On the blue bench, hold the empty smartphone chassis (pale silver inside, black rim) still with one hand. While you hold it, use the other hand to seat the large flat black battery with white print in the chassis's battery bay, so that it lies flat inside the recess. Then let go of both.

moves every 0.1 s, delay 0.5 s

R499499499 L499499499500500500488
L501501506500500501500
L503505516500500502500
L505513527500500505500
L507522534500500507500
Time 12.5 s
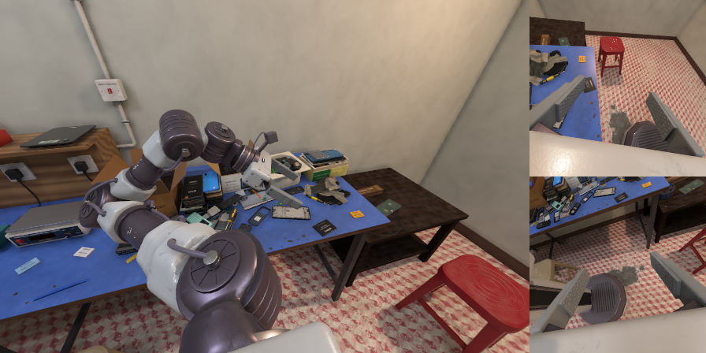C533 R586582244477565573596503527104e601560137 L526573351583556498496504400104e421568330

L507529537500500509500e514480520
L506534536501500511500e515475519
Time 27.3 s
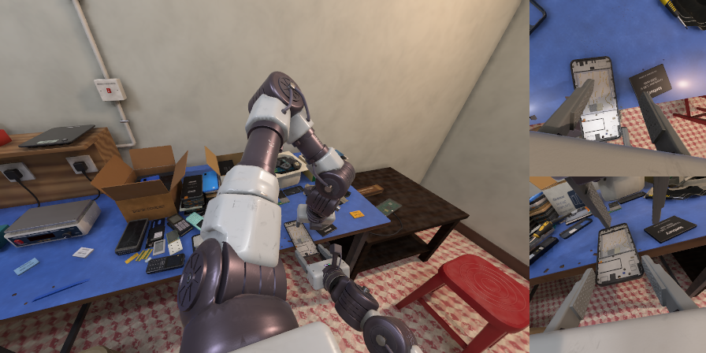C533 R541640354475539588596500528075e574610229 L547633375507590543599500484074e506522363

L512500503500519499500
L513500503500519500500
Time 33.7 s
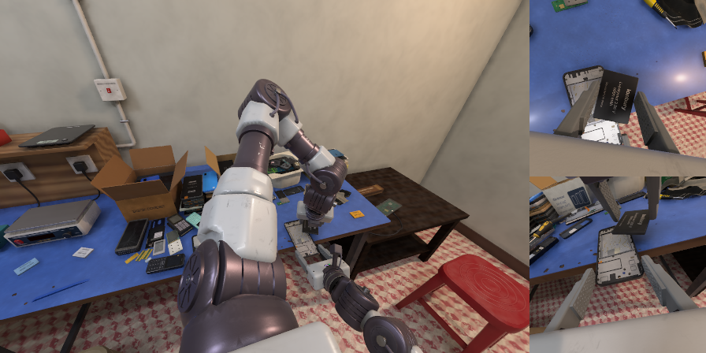C533 R541640354475539589596500528075e574610229 L546633378506590544599499487057e506523364

L490507496500490500500
L492508497500493500500
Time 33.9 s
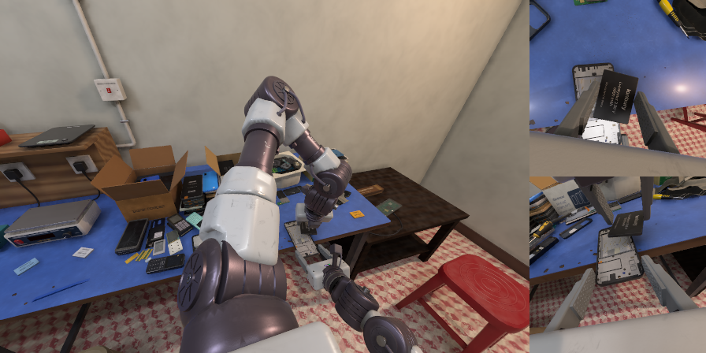C533 R541640354475539589596500527075e574610229 L542634377500590544600499502057e509522363

hold
L499501498
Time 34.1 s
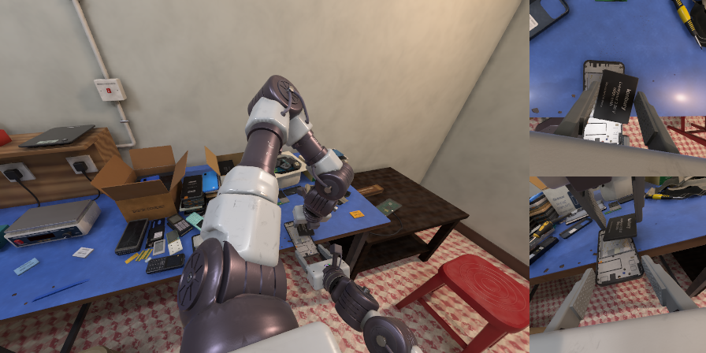C533 R541640354475539589596500527075e574610229 L539635376494590543599499515057e512522362

hold
hold
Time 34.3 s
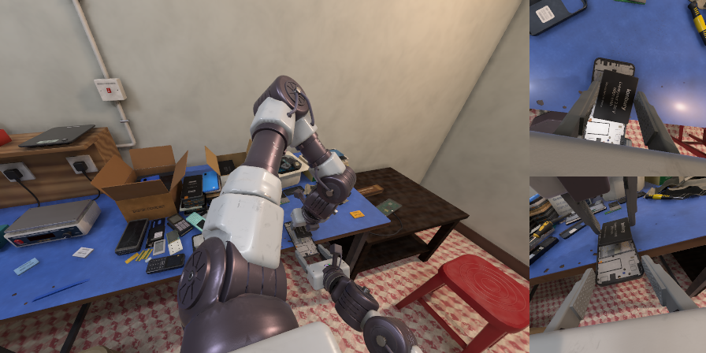C533 R541640354475539589596500527075e574610229 L536636375490590542597500524057e513523362

L499498499
L499499499
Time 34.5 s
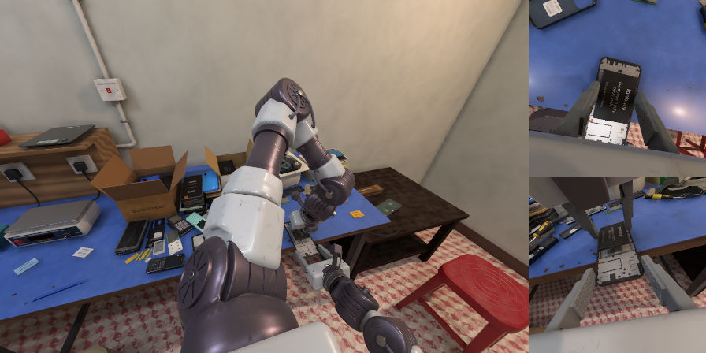C533 R541640354475539589596500527075e574610229 L535638374488590542596500528057e514524362

L500502499
L501504499
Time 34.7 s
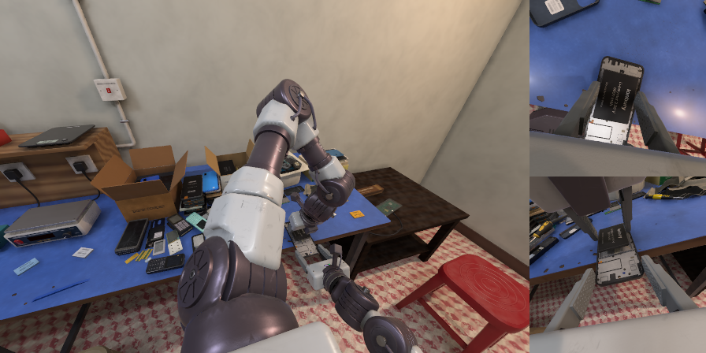C533 R541640354475539589596500528075e574610229 L535638374488590542596500528057e515524362

L500503499
L499502499
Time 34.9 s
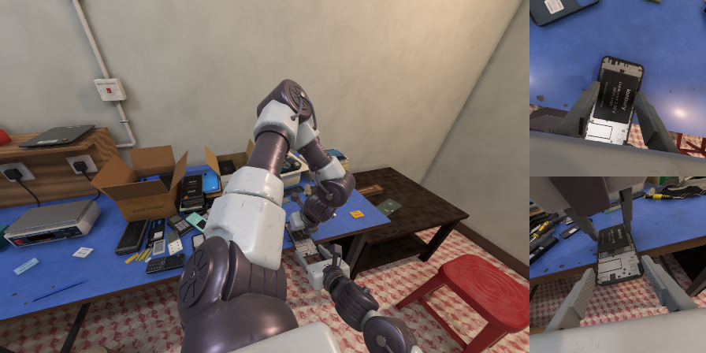C533 R541640354475539589596500527075e574610229 L535638374488590542596500528057e514524362

L499502498
L499502498
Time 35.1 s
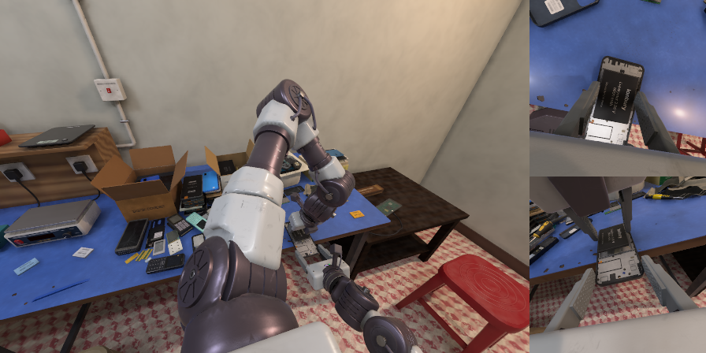C533 R541640354475539589596500527075e574610229 L535639374488590542596500528057e515525362

L500502499
L500502499
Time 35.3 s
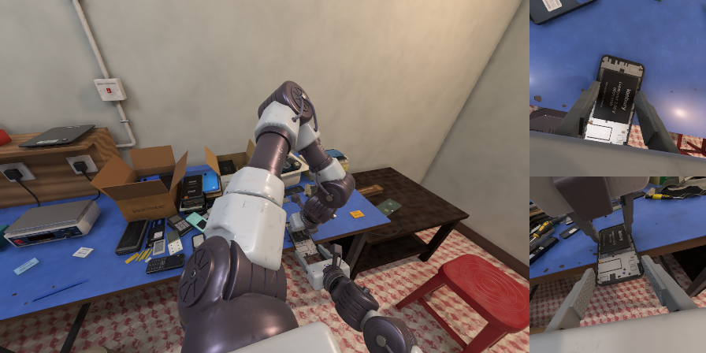C533 R541640354475539588596500528075e574610229 L535640374488590542596500528057e515525362

L499499499
hold
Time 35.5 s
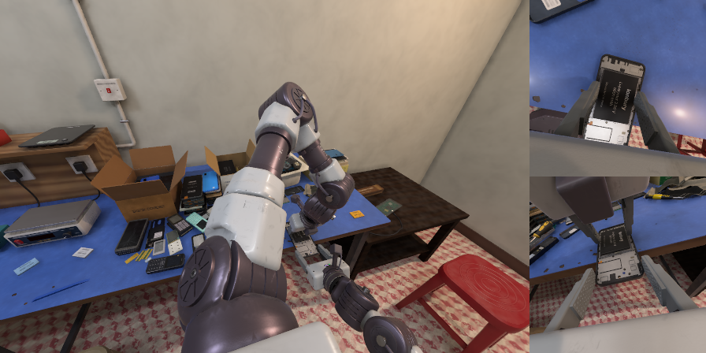C533 R541640354475539589596500527075e574610229 L535640374488590542596500528057e516526363

hold
hold
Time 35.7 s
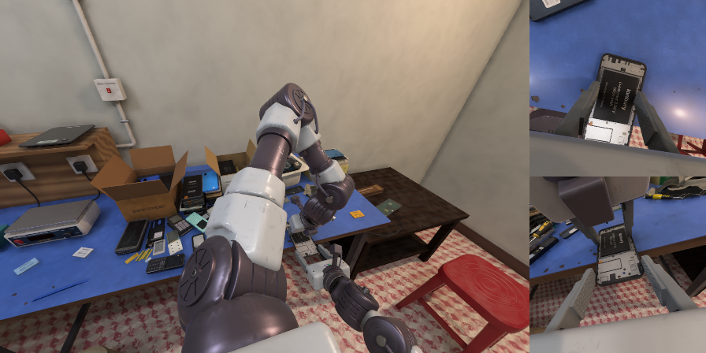C533 R541640354475539589596500528075e574610229 L535641374488590542596500528057e516526363

hold
hold
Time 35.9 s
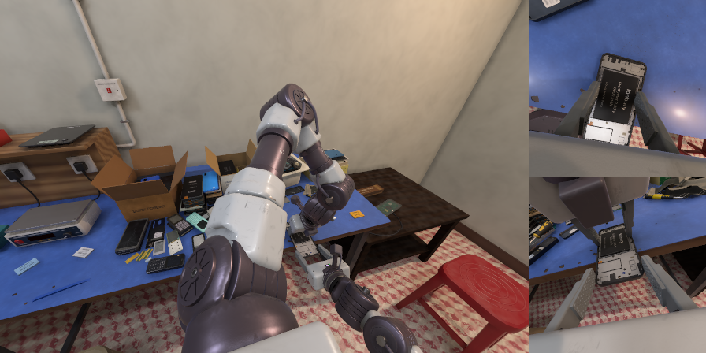C533 R541640354475539589596500527075e574610229 L535641374488590542596500528057e516526363

L500499499500500500510
L500499499500500500506
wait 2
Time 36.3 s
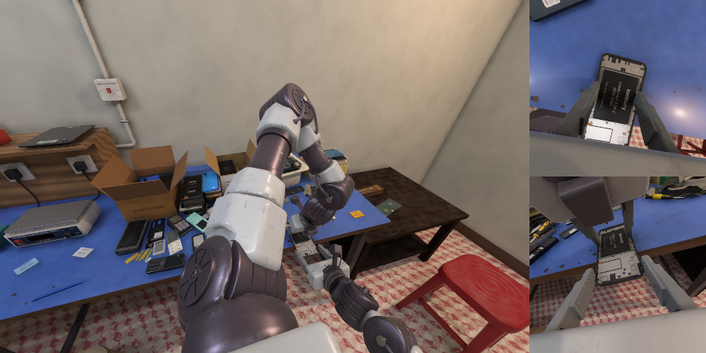C533 R541640354475539589596500527075e574610229 L535641374488590542596500528057e516526363

hold
L499498499
